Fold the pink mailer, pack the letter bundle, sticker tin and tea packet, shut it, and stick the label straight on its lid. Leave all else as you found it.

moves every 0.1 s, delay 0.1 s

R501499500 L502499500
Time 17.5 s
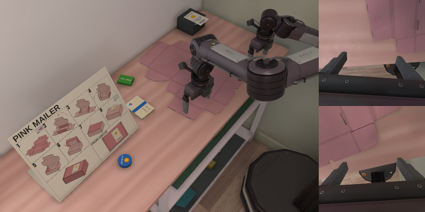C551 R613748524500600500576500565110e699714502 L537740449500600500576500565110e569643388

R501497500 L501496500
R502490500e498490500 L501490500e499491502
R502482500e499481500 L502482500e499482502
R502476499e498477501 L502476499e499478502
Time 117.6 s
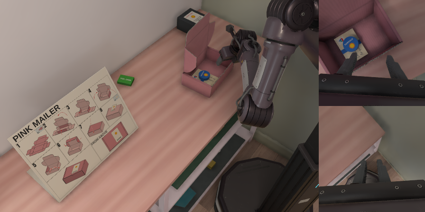C551 R662739538491592539597500523022e719695445 L571740510483590540593502536066e575688397

L450504465503487504500
L450503466504487504500
L450503465504487504500
L450504465504487503500
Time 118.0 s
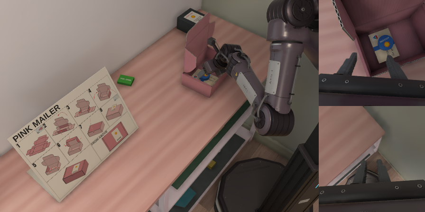C551 R662739539491592539597500523022e719695445 L549742494470586541585504553066e585681384

L450504469503488503500
L450506480502488501500
L449507492501487499500
L448508505499487498500
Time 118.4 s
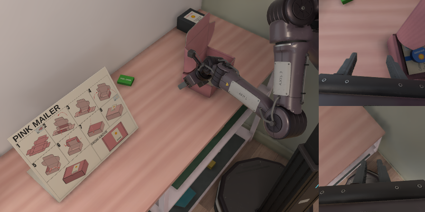C551 R662739538491592539597500523022e719695445 L526745482460583538573503568066e590680383

L447510516498488496500e472527542
L447510522498488495500
L447510523498488494500
L448510524497488494500
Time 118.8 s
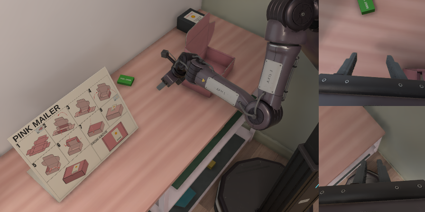C551 R662739539491592539597500523022e719695445 L502749488458586529558501581066e579691401

L448510524497488495500
L448510524498488495500
L449510523498488494500
L454508521498489495500
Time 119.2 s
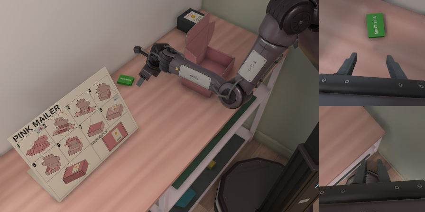C551 R662739538491592539597500523022e719695445 L478755499463591518542500591066e562693426

L459507519498491496500
L468505514498493497500e472474544
L484501505499496499500
L498499500
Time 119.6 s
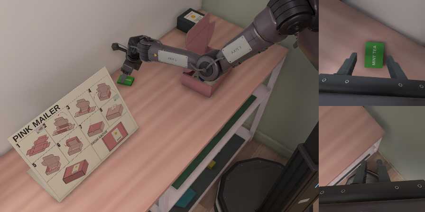C551 R662739539491592539597499523022e719695445 L459759508468594510529500596066e546683448

hold
hold
hold
hold
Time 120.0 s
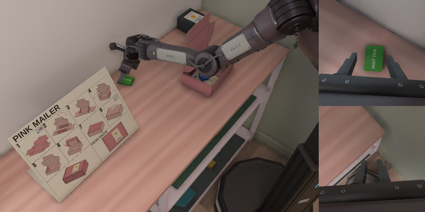C551 R662739538491592539597500523022e719695445 L459759508468594510528500596066e545682449

L502499501
hold
hold
hold
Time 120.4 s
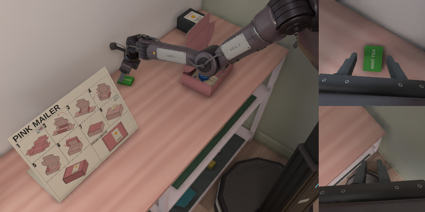C551 R662739539491592539597499523022e719695445 L459759509468594510528500596066e545683449

L503509501500500501497
L504518502
L503519502
L501514501
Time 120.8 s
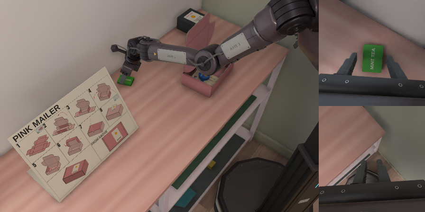C551 R662739538491592539597500523022e719695445 L459763509467594509528500596066e545682451

L501507499
L502501498500500500497
hold
L502498499501500500497
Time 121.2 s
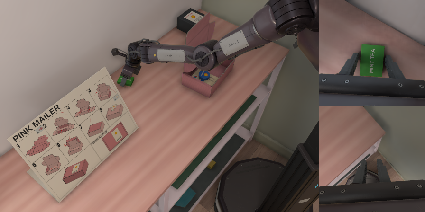C551 R662739539491592539597500523022e719695445 L459768509467594509528500596060e544680454

hold
L502499499500500500497
hold
L501498499500500500497
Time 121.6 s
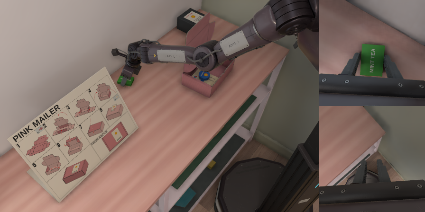C551 R662739538491592539597500523022e719695445 L459768509467594510528500596054e544680453

hold
L502498499500500500497
hold
hold
